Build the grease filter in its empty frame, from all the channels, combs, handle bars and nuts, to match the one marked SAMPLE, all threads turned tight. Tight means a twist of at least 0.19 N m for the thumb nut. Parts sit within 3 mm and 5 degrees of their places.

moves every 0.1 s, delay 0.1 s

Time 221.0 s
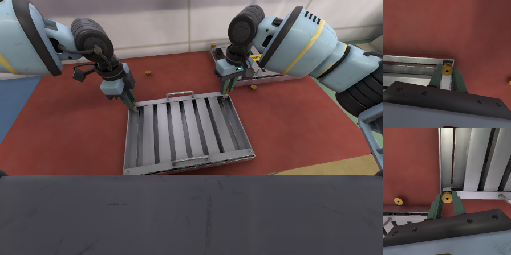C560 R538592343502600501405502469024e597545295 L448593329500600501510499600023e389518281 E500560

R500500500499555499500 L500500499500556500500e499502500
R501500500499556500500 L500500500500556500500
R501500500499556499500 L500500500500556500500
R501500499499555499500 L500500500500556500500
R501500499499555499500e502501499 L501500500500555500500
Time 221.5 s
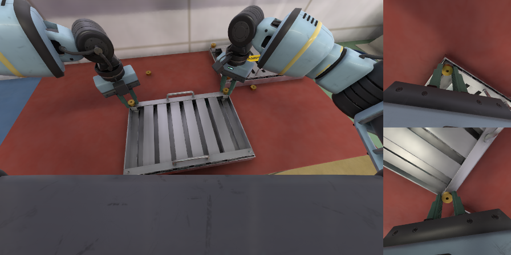C560 R538592344501600499425501566024e597547295 L448593329501600500591499542023e388521282 E500560

R501500499498556499500 L501500500500555500500e499503500
R501500499498556500500 L501500500500556500500
R501500499498555500500 L501500500500556500500
R501500499498555499500 L501500500500556499500e500501500
R501500499498555500500 L501500500500555499500
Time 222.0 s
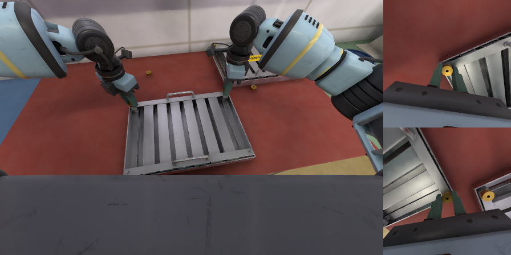C560 R538592344499600500518500598024e597548295 L448593329500600499582500443023e388524282 E500560

R501500498498556500500e501502499 L501500500500555499500
R501500498497556500500 L502500500500556499500
R501500498497555500500 L502500500500556499500
R500500498498555500500 L502500499500555499500
R500500498498555501500e501502500 L502500499500555499500e499503500
